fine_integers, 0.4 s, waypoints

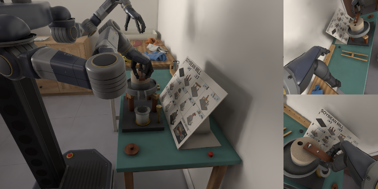R 463 -12 980, 4 4 -100, 100 1 4, 20, tips 15 29 124, 24 64 126, 6 64 125, -10 43 56, -22 42 51. L 442 448 1099, 0 0 -100, -75 66 0, 96, tips 15 17 120, 21 -108 123, 4 -111 123, -13 -111 120, -28 -108 100. Base. Camera 414 -720 1301, 6 86 -51, 100 -7 -1
46309,-1236,97971,22026,22324,881,2036,1485,2864,12417,2388,6399,12556,588,6400,12463,-1035,4284,5566,-2197,4159,5068,44160,44759,109931,12896,-28643,12,9600,1529,1656,12030,2082,-10795,12327,377,-11108,12326,-1275,-11085,11955,-2810,-10832,9950,0,0,0

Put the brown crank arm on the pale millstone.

46294,-1178,97583,22055,22309,929,564,1704,5240,11520,2204,5103,12131,520,5330,11982,-1069,4231,5601,-2158,4156,5075,44161,44821,109904,12752,-28657,2,9600,1529,1674,12022,2094,-11086,12109,385,-11077,12351,-1267,-11055,11950,-2806,-10862,9998,-13,-27,-5
